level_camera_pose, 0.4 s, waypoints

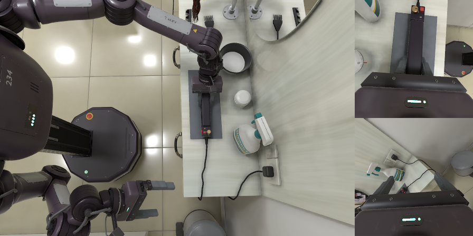R -42 693 -91, 84 54 -4, -42 60 -68, 110. L 116 900 258, 2 86 -51, -100 1 -2, 34. Camera 925, 0 98 21, 100 0 0
R489673227584554496458560432110 L529725315502586449400501498034

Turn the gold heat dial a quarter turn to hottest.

L529725315501587450400501499074
